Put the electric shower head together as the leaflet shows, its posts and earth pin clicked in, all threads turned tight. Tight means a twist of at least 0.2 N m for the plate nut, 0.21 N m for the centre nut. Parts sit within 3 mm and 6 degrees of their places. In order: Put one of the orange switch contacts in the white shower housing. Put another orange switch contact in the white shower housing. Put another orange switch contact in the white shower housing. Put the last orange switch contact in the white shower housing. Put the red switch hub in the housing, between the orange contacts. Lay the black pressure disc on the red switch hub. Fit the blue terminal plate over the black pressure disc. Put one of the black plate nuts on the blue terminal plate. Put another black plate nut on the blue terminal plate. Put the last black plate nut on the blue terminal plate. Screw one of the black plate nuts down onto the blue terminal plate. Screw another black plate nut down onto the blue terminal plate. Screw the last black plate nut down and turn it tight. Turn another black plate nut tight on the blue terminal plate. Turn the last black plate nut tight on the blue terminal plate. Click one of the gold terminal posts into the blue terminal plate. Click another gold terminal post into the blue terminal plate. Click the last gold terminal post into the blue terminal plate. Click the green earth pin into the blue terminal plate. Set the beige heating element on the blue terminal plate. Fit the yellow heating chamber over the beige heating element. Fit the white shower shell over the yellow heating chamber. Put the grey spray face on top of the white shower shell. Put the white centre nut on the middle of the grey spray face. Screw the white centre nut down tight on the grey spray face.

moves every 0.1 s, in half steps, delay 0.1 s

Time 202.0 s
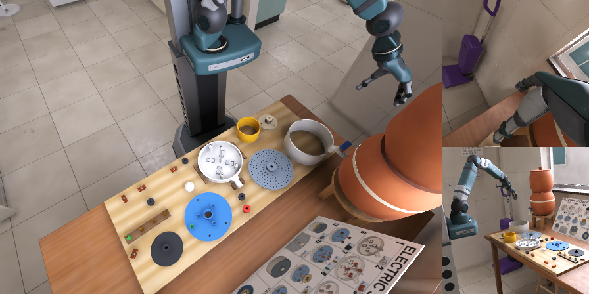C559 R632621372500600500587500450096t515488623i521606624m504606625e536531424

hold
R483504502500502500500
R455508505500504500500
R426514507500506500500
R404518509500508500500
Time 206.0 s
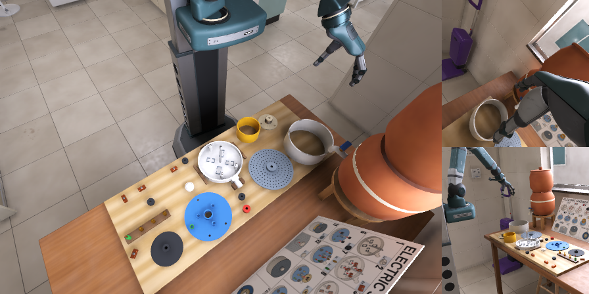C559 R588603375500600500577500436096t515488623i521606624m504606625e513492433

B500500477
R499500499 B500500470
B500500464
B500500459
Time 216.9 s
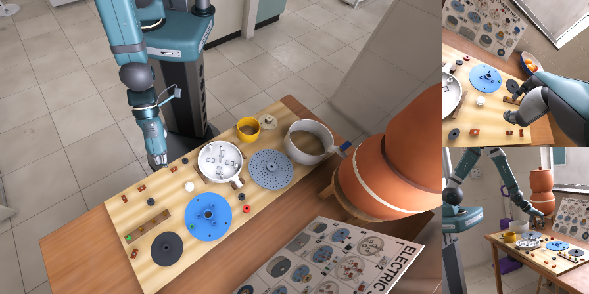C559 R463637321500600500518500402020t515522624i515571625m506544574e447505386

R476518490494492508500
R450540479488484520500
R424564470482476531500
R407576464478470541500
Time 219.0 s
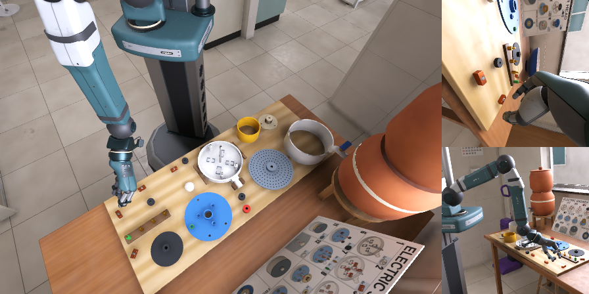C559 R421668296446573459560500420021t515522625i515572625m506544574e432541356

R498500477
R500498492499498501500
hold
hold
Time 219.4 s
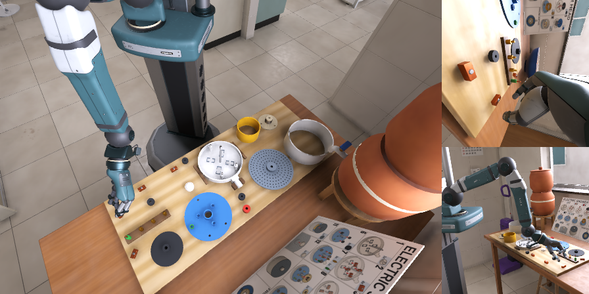C559 R421668292445571457562500421021t515522625i515572625m506544574e432542356

hold
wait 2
R500516497
R500530492
R499538490
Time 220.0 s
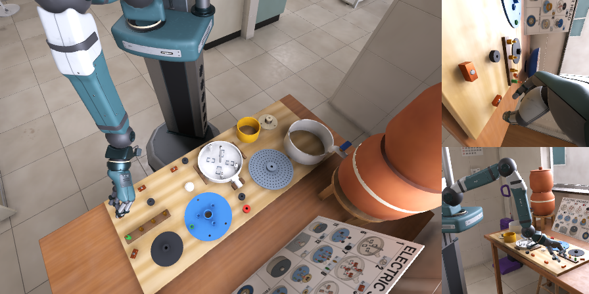C559 R421672291445571457562500421021t515522625i515572625m506544574e432545355

R500536492
R499532496
R501526499
R500514500
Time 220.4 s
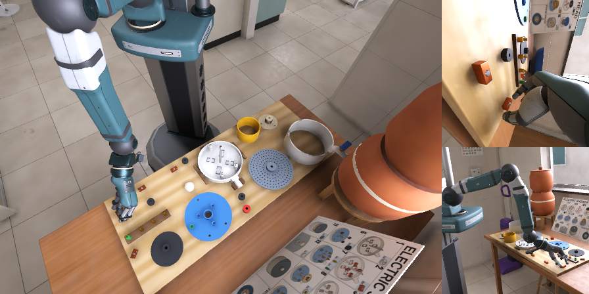C559 R421678290445571457562500421021t515522625i515572625m506544574e431552353

hold
R500500500
hold
Rt501507500i500495500
hold
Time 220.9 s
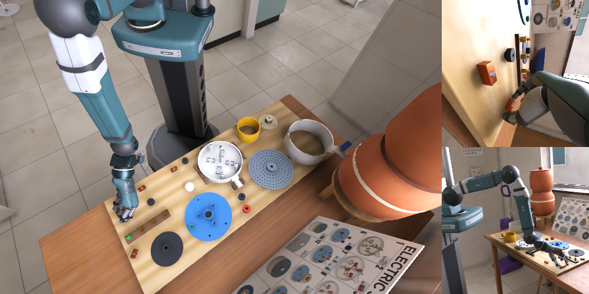C559 R421679290445571457562500421019t515523625i515571626m506544574e431553353

Rt500506500i500495500
Rt500505500i500495500
Rt499500500i500497500
Rt500504499i500496499m500500499
Rm500500497
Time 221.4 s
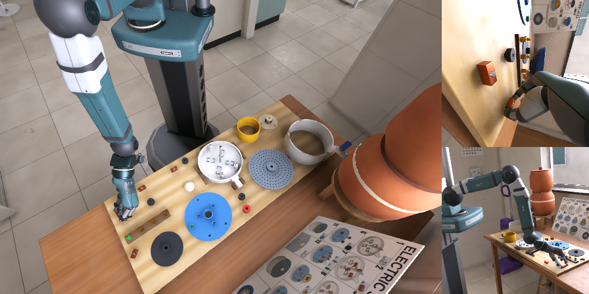C559 R421679290445571457562500421012t515528625i515566626m506544574e431552353

R500500500503504494500t500507499i500495499
R499500499507508490500m500500497
R499498499506506492500i501494499m500500497
Rt502505499
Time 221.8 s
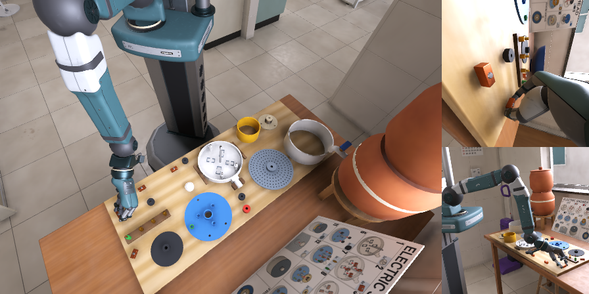C559 R421679290446575461559500419011t514529625i515566626m506544571e431551353

hold
hold
Rt500503499i500497499
Rt499500500i499500500
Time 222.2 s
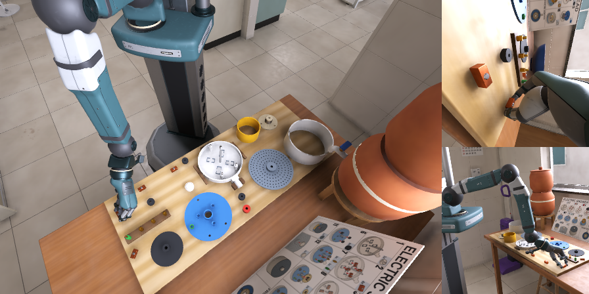C559 R421679290447575461559500419011t515529625i515566626m506544569e431551353

Rt500498500i500502500
Rt500496500i500504500
Rt500492500i500507500m500500502
Rt500494500i500505500
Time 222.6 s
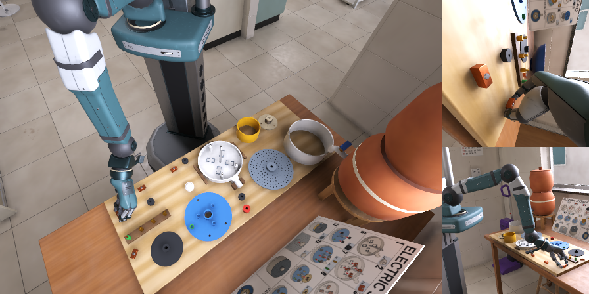C559 R421679290447575461559500419015t515526625i515569626m506544569e431551353

Ri500502500m500500502
Rt500500499m500500502
Ri500499499m500500502
Rm500500502
Ri500499500m500500502
hold
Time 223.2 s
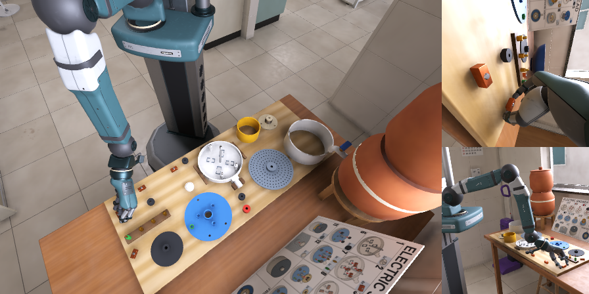C559 R421679290447575461559500419020t515522624i515572626m506543574e431551353

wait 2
Rt500504501i500494500
hold
Rt500504500i500494500
Rt500506500i500494500
Rt500506500i500494500
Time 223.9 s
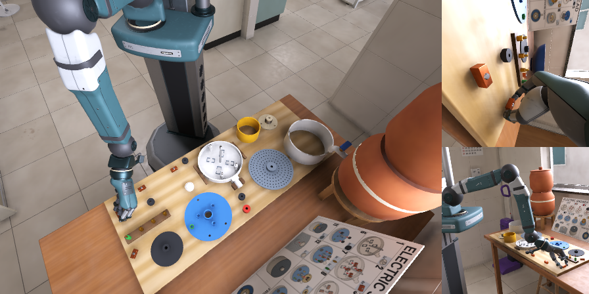C559 R421679290447575461559500419014t515526625i515566626m507543574e431551353

Rt500502499i500497499
Rt501508497i501490497m500500499
Rt502516495i503484494m500500497
R501496501t502521494i503480493
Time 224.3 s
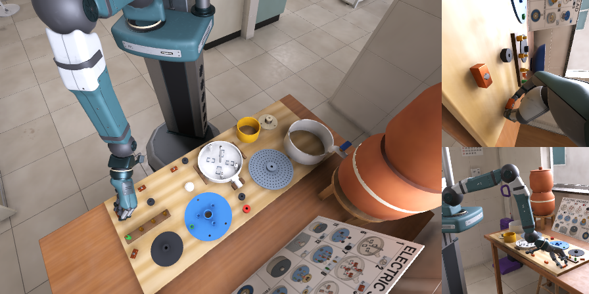C559 R421679290447575461559500419011t515527624i515564626m507544573e431551353

R511474506501498499500t502520494i503481493m500500497
R525446512501496499500m500500497
R549422525500490500500m500500497
R568408537500486500500m500500497
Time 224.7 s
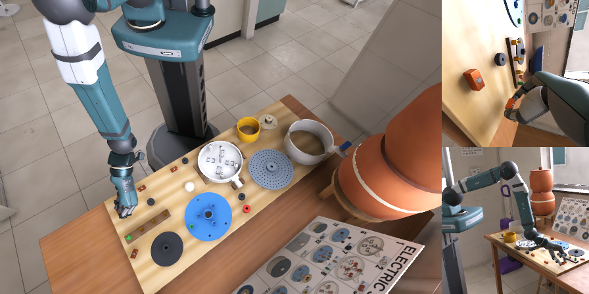C559 R425671292448576461560500420010t515528624i515563625m507544569e434541356

R580404543500484500500
R584408547500482500500m500500497
R592418553500480500500
R599430557501478499500m500500497
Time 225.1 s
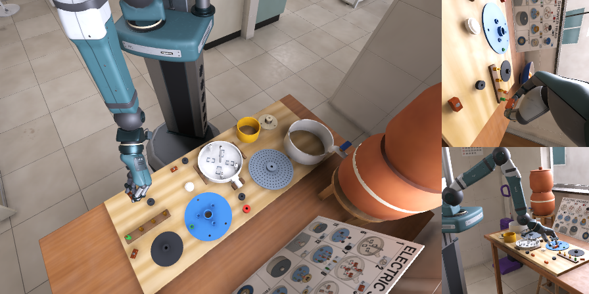C559 R441652301453575454570500428010t515528624i515563625m507544566e444522367

R607450563501476499500
R613466566500472500500
R616482569500470500500m500501499
R619494572501470499500
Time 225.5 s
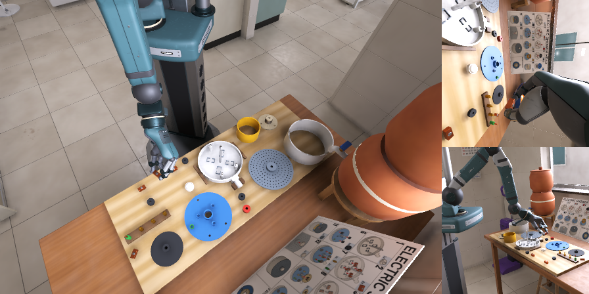C559 R464642314462575446582500443010t515528624i515563625m507544564e455514377

R620500574501468499500
R620500574500466500500
R618502575501466499500
R618504575501466499500
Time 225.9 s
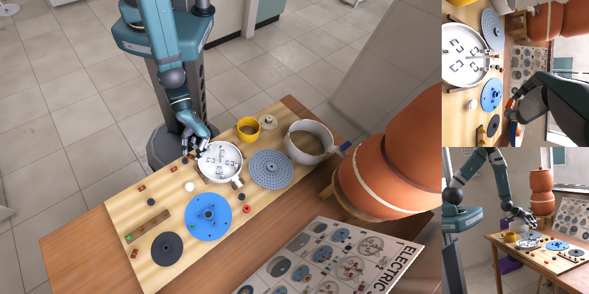C559 R488642329476576439593500463011t515528624i515563625m507545563e467512383

R617518573501466499500
R610536569501468499500
R582572549501478499500
R552604525500488497500
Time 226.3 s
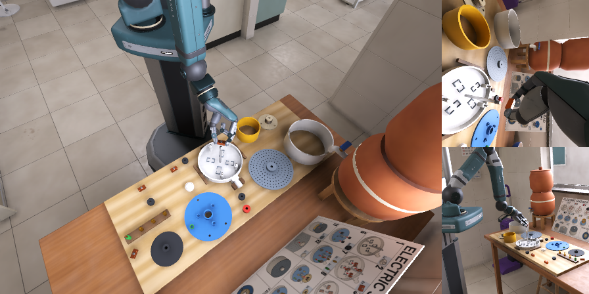C559 R510647342490576436599500484011t515528624i515563625m507545563e481519386

R524612499
R507598482501502499500
R499570476501504499500
R498544477500504500500
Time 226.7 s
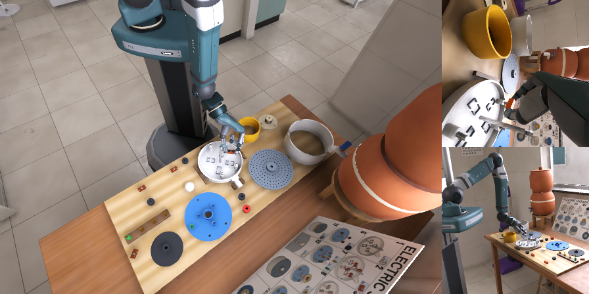C559 R514668341491576436599500485011t515528624i515563625m507545563e489538376

R499520487500502500500
hold
hold
hold
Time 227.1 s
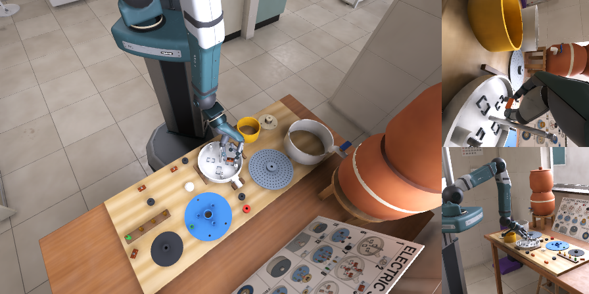C559 R514672339490576436599500484011t515528624i515563625m507545563e489541375

hold
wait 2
R500516500
R501528499
R501528499
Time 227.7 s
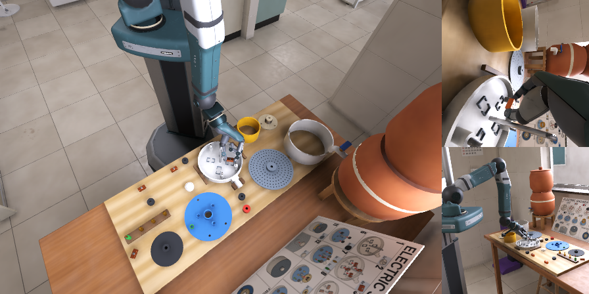C559 R514674339490576436599500484011t515528624i515563625m507545563e490544374

R500518500
R500508500
R500502500
hold
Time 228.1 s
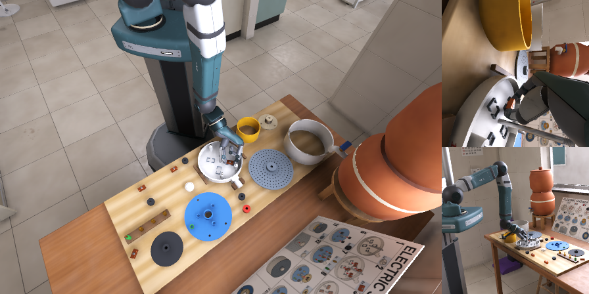C559 R514677338490576436599500484011t515528624i515563625m507545563e491546373

hold
Rt501510497i502490497
Rt501500500i500499500
Rt500498500i500502500
Rt500497500i500504500
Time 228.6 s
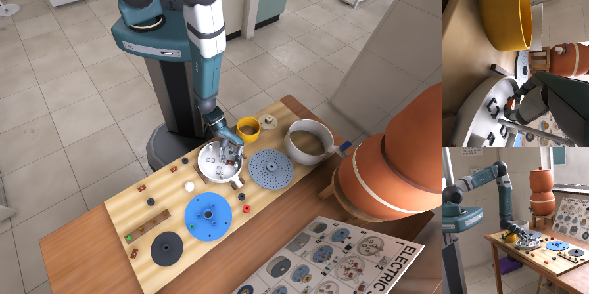C559 R514677339490576436599500484013t515526624i515565626m507545563e491546373

hold
hold
hold
Ri500501500m500499504
Rt500501500m500498507
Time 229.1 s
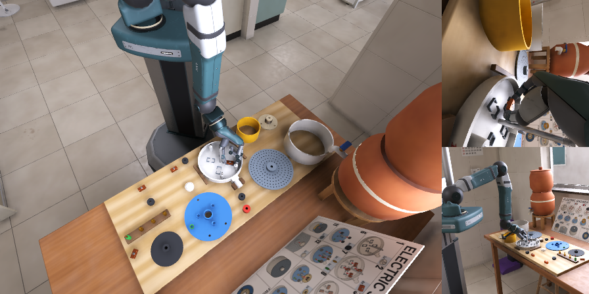C559 R514677339490576436599500484017t515524624i515568625m507544564e491546373

Rm500498507
Rm499500505
hold
hold
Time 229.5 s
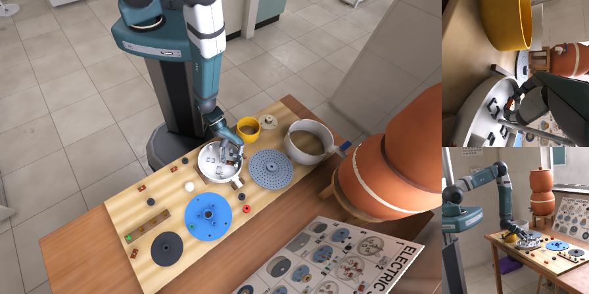C559 R514677339490576436599500484016t515525624i515569625m506543571e491546373

R501476516500498500500
R503448533500494500500m500500501
R505412543500492500500
R501388538500494500500m500500502
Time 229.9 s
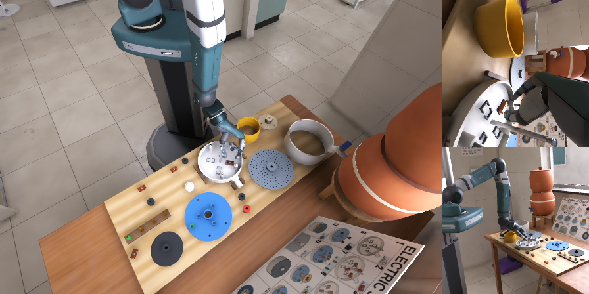C559 R515667344492576436599500488016t515525624i515569625m506543572e490536378

R481380515500502500500
R452390488500512500500
R419424461501522501500
R391460447501530501500
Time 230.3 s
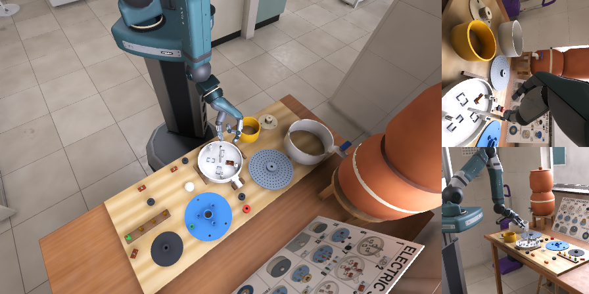C559 R506645343488576436598499481015t515525624i515569625m506543573e477515387

R376486439501536501500
R371496438500538500500
R368502438500538500500m500501501
R368510438499536501500
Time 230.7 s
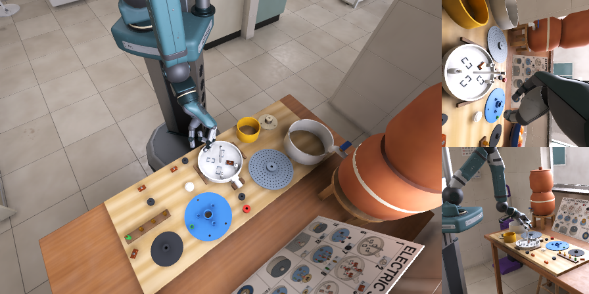C559 R481643331473577442590499457016t515525624i515569625m506543574e463513381

R368524438500536503500
R370540442501534501500
R375560448500532500500
R385574455499530501500
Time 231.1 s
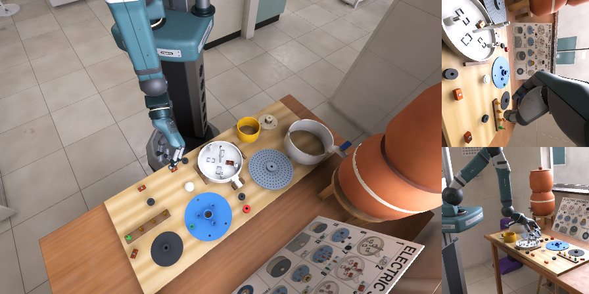C559 R455651320460577451577500436016t515525624i515569625m506544574e451520370

R399578464499524501500
R417574471499520501500
R440558480500514500500
R458540488501510501500
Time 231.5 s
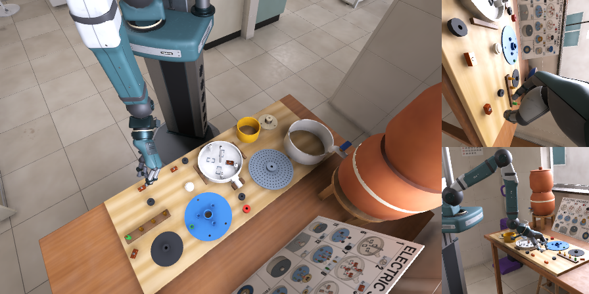C559 R438666314453577457567500426016t515525624i515569625m506544574e441535359

R478520494
hold
hold
hold
hold
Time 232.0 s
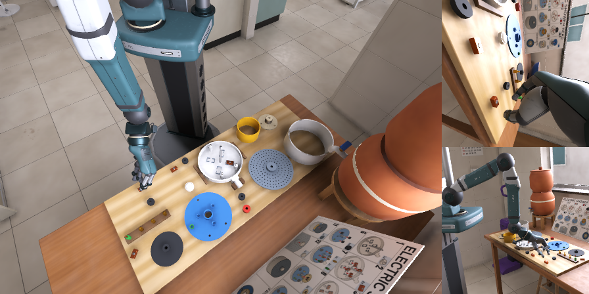C559 R435668313452577458566500425016t515525624i515569625m506544574e439537358

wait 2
R500510500t500502500i500497500
R500520500t501508498i501491498m500500498
R499524499t500503499i500496499m500499500
R499524499t501509498i501491498m500500498
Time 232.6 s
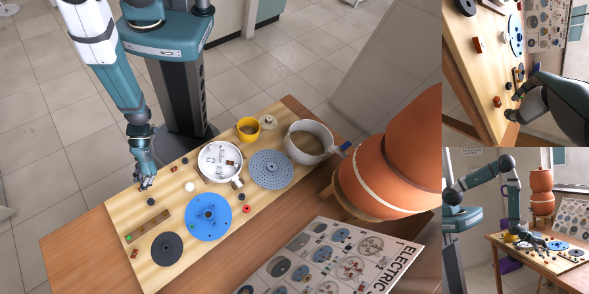C559 R435671313452577458566500424008t515530623i516563624m506544573e439540357

R500526500t500500501i499500500m500500501
R500526500t501506499i501493498m500500498
R500526500t499495502i499506502m500500502
R500522500
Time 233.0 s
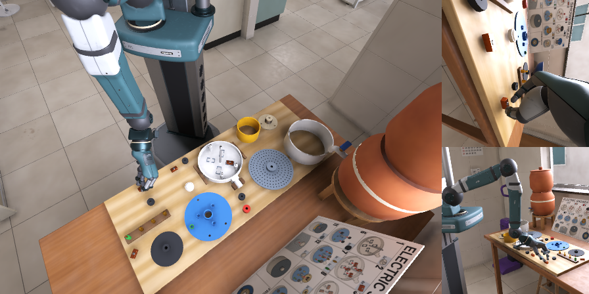C559 R435677313451577458566501424003t516533623i516559624m506543573e439545354

R500514500
hold
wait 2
Rt500507500i500494500
hold
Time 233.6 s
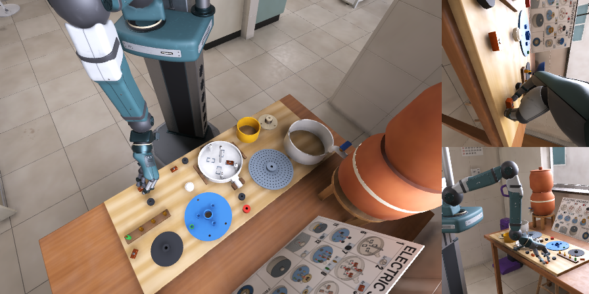C559 R435679313452577458566500424011t515528625i515565626m506544575e439547354

Rt500507500i500493500
Rt500506500i501493500
Rt501502500
Rt501508497i501492497m500500499
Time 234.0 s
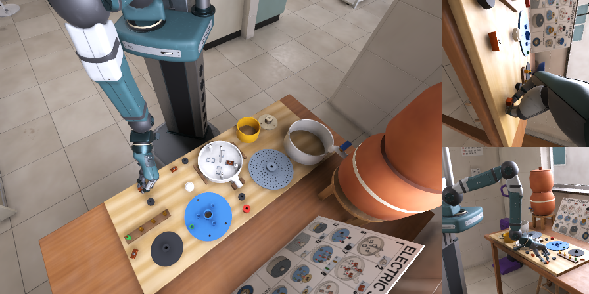C559 R435679313452577458566500424001t515535625i516559627m506544575e439547354

Rt502516494i503485494m500500497
Rt503522491i504481491
R504486504t502520492m500500497
R512460513500498500500t502520492i502480491m500500497
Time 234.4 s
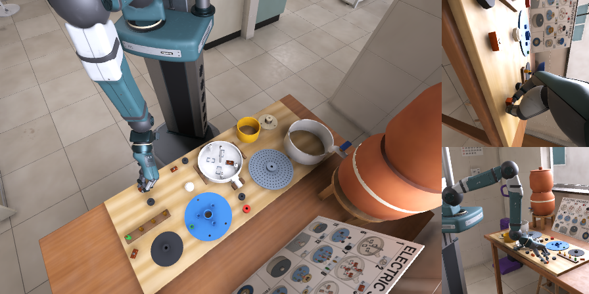C559 R435678313452577458566500424000t515537624i518557626m506544572e440546354

R532438525500492500500i500479491m500500497
R557430542500486500500t505519493m500500497
R582444557500478500500
R600472567499472501500t508519493m500500497
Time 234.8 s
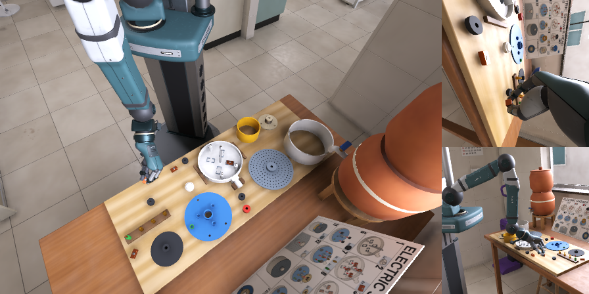C559 R444666319455577455571500430000t511539623i527553625m506544568e447534360

R610494572499468501500t507516495i491487494m500500497
R614502573500464500500
R617502571500464500500i494484493m500500497
R623502565500462500500t512516494i501480491m500501498
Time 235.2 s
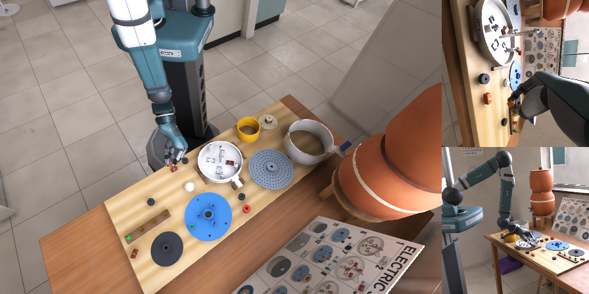C559 R467664334466576445586501448000t504541623i517556626m506544565e464534364

R627502558500460500500
R629502551500462500500
R622508544500464500500
R607520536500470500500
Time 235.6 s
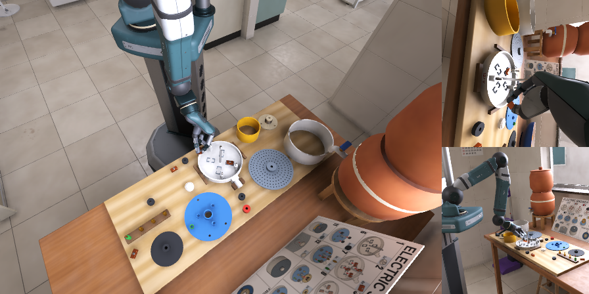C559 R492664345482576438596501473000t505544621i524552625m506545563e482534373

R579532527501480499500
R542538515501490499500
R518530507
R507514504500498500500
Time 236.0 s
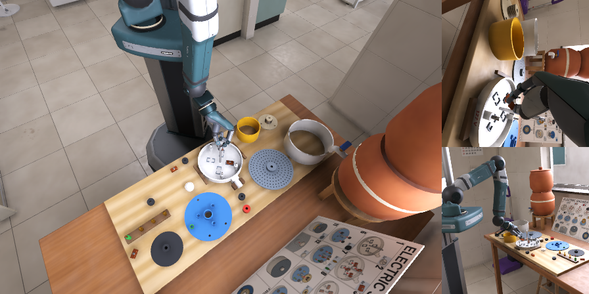C559 R506671349489576436599501485000t504545620i524551624m506545563e489540375

hold
R501500501
hold
hold
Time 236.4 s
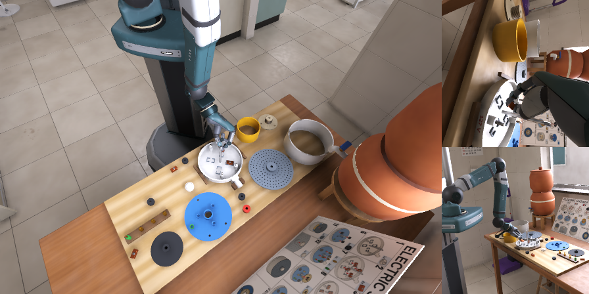C559 R506672349490576436599501486000t504546620i524551624m506545563e490541375

hold
hold
R496480498499502499500
R486462497500506497500
R451468489502518490500
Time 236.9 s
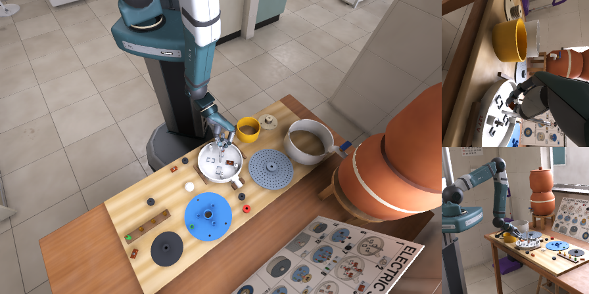C559 R506669349490576436599500485000t504546620i524551624m506545563e488537376

R416486481502532484500
R397498471500542480500
R395500462499544479500
R398500451499546479500
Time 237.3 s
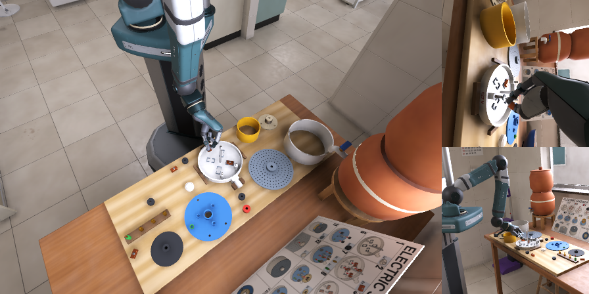C559 R489666345484579440592489462000t504547620i524551624m506545563e477539367

R401500443498546480500
R405500433496544479500
R408500427493542479500
R410500426493540479500
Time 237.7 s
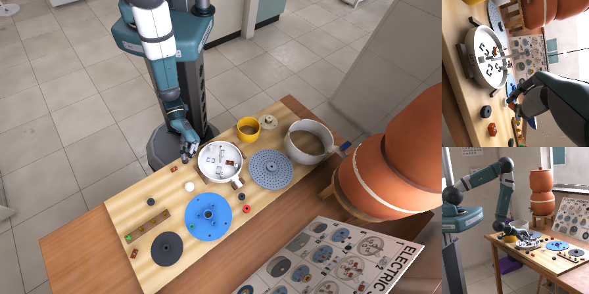C559 R469666332479581445572475436000t504547620i524551624m506545563e461542359

R414504427493538481500
R434530436495528483500
R459556448493518487500
R480560467496510493500
